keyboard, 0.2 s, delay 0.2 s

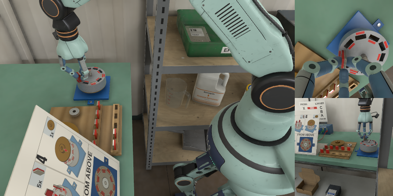R -222 493 584, 2 100 1, 96 -2 27, 11, tips 0 -11 147, 8 6 148, -17 10 146. Base. Camera 584, 3 72 69, 100 -4 0

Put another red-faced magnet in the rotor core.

> f4 x11
